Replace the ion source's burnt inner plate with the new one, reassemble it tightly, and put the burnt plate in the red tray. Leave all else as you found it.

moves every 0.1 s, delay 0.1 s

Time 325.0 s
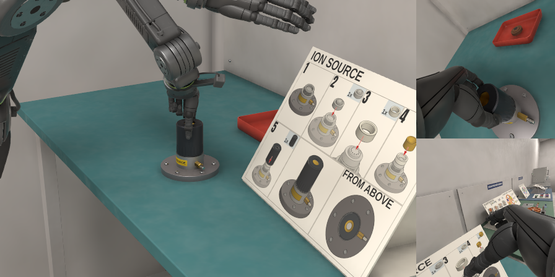C522 R526548493568558545567476430081t513490603i518589604m503590605r489590602l476588586e447524422 L490622573499600501485501401033t513492605i513430605m505463559r492466553l483467548e437535587

L498500500499571500500r500500498l500500498e471515569
L498500500499572500500e467530576
L498499500499572500500m500500498r500500498l500500498
L498499500500572499500e462535562
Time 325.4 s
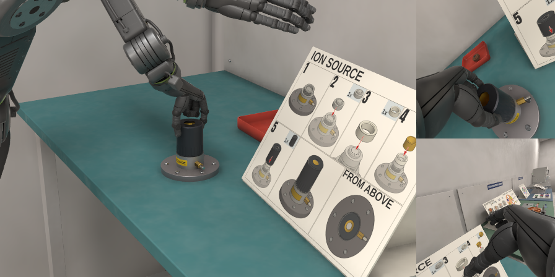C522 R526548493568558545567476430081t513490603i518589604m503590605r489590602l476588586e447524422 L489622572499600501419499442033t513492605i513430605m505463556r492466550l482467545e428537607

L498500501500568499500
L498500501499562499500m500499498r500499499l500499499
L499500501499557500500e484520522
L500500501499555499500e490537523
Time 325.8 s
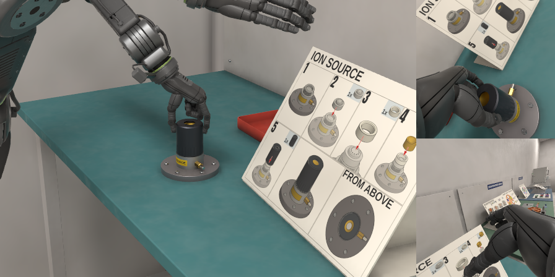C522 R526548493568558545567476430081t513490603i518589604m503590605r489590602l476588586e447524422 L489622572499600502403499526033t513492605i513430605m505463554r492466548l482466544e416547625

L500500501499554499500r499499499l500499499
L500500502498557500500
L499500501498562501500
L499500500498568501500
